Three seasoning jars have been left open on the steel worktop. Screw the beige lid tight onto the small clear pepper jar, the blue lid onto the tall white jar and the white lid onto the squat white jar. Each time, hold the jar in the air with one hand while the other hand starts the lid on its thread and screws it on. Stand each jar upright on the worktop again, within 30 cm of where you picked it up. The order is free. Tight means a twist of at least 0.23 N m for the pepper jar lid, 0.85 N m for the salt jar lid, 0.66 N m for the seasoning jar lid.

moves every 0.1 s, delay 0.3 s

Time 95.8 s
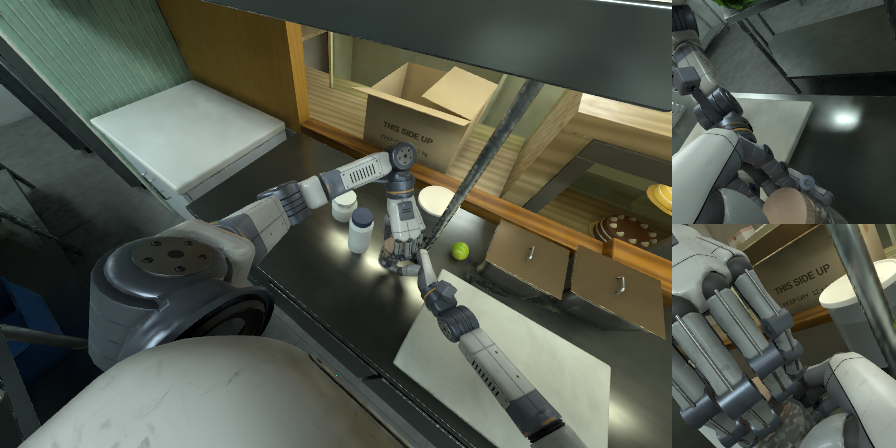C554 R536636322421535550552494585045t515517624i520577626m503578625r487578622l472572609e579599217 L535623323500600498483502599039t517481624i521428626m504426625r488435621l472432609e476580320 E537554

Lt499495499i500504499m500502499r500501500
Lt500501500i500499500m500499500r500499500l500499500
Lt500503500i500497500m500497500r500497500l500497500
Lt500505500i500496500m500495500r500495500l500494500
Lt500512500i500485499m500487500r500485501l500483500
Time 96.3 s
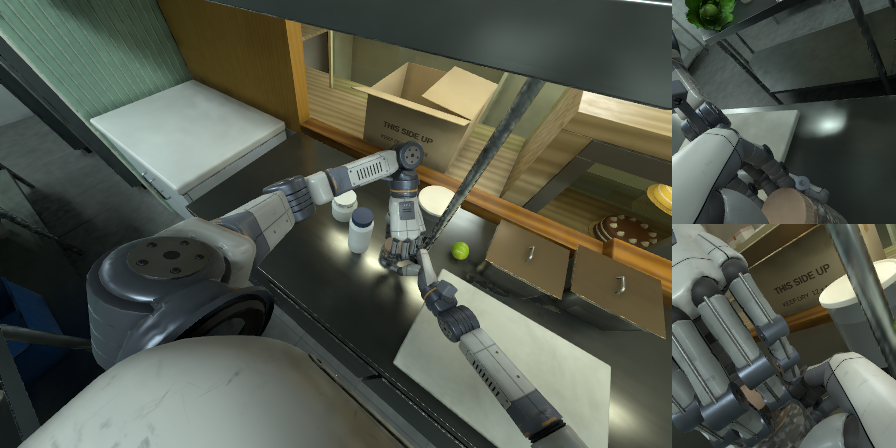C554 R536636322421535550552494585045t515517624i520577626m503578625r487578622l472572609e579598217 L535622323500600498490502600040t515481624i521428626m504425625r487434621l472432609e478579321 E537554

L500500500t500509500i500485499m500489500r501481500l501485500
Lt500505500i500491499m500496500r500486500
Li499500500r500495499l500496499
Li500503500
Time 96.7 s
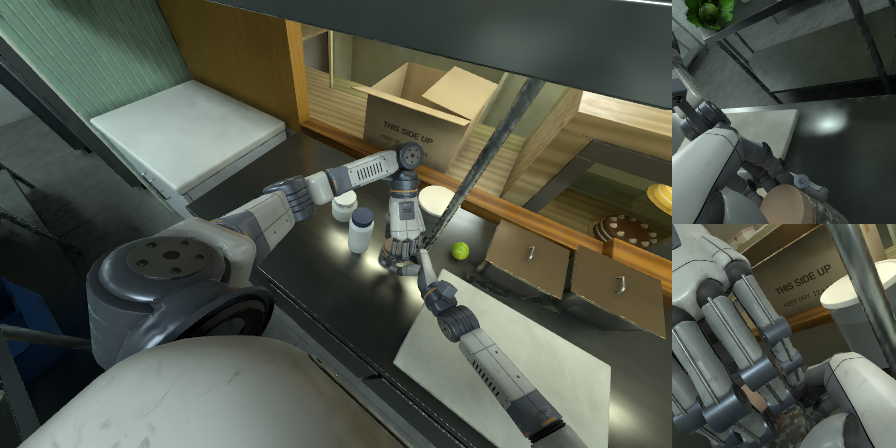C554 R536636322421535550552494585045t515517624i520576626m504578625r487578622l472572609e579598217 L535623323500600498490502600052t516487624i521421626m504419625r487427622l472424610e478579321 E537554

L500500500500499500500i500503500
L500500499500489500500l500499500
L500500499501476500500
L501501498501464500500
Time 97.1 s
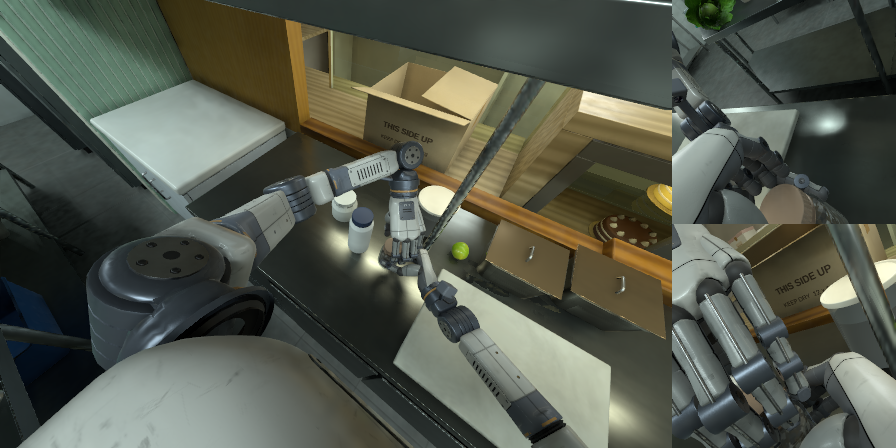C554 R536636322421535550552494585045t515517624i520576626m504578625r487578622l472572609e579598217 L535623323500600498490502600063t515492624i521413625m504414625r487414621l473413609e478579321 E537554

L502501498500455500500e459510494
L502500498500451500500
L502500499501451500500
L502500499500451500500
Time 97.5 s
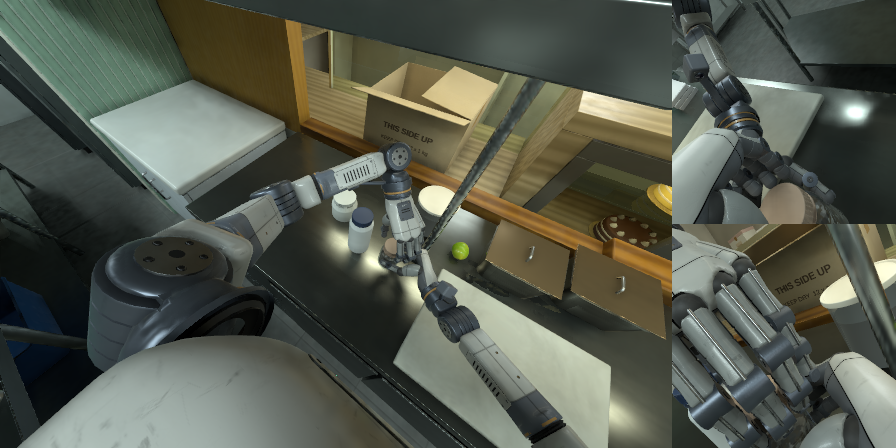C555 R536636322421535550552494585045t515517624i520576626m504578625r487578622l472572609e579598217 L535623322500600499459500591063t515492624i521415625m504414625r487414621l472412609e470582320 E537554

L503499499500450499500
L503499499500450499500
L503500499500451500500e494517483
L503500501500450500500
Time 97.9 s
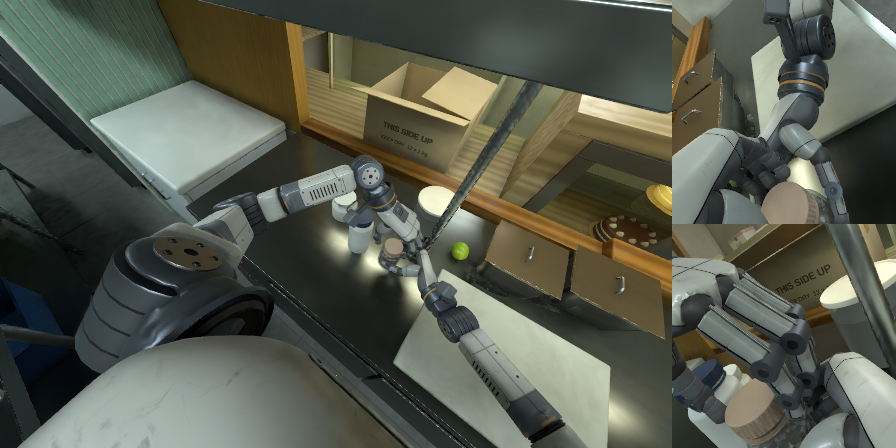C554 R536636322421535550552494585045t515517624i520576626m504578625r487578622l472572609e579598217 L536623322500600500408500539063t515492624i521415625m504414625r487414621l473412609e452586316 E537554

L502500502501450500500
L501500502501450500500
L501500502500451501500
L501501502500457501500
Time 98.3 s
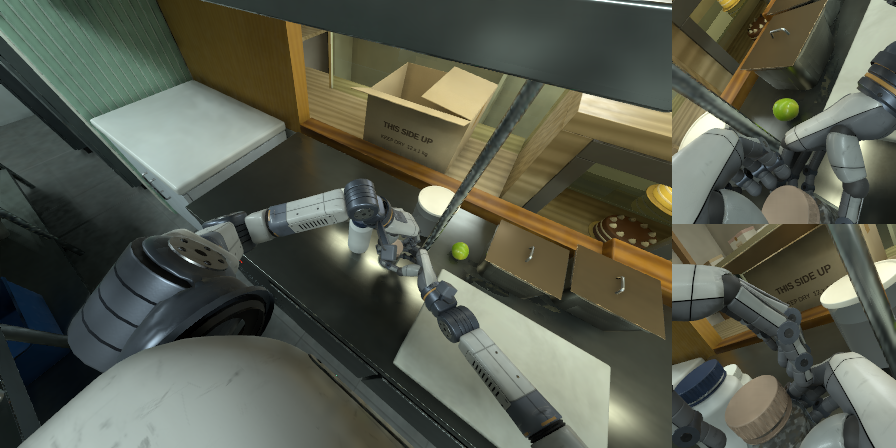C554 R536636322421535550552494585045t515517624i520576626m504578625r487578622l472572609e579598217 L537623322500600501406500466063t515492624i521415625m504414625r487414621l473412609e449593309 E537554

L501501501501467501500
L500500500501481501500
L500500500
hold
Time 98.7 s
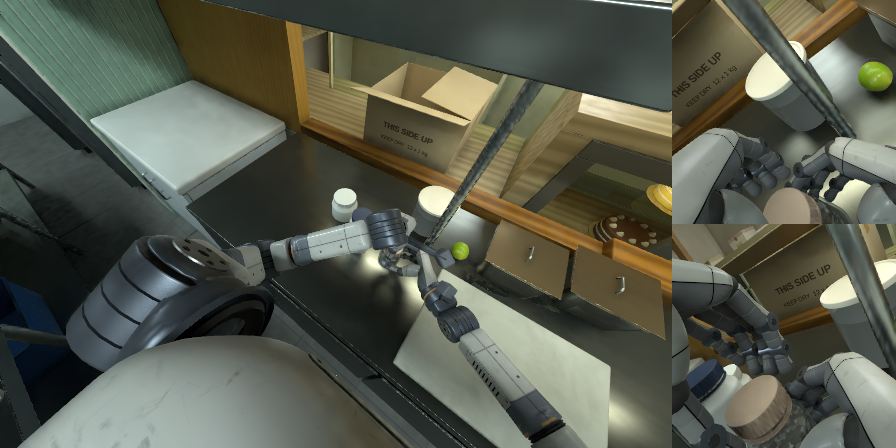C554 R536636322421535550552494585045t515517624i520576626m504578625r487578622l472572609e579598217 L538623323500600501452501412062t515492624i521415625m504414625r487414621l473412609e462602299 E537554

hold
Lt500495500i500505500m500505500r500505500l500505500
Ll500506500
Li500505500m500505500r500505500l500505500
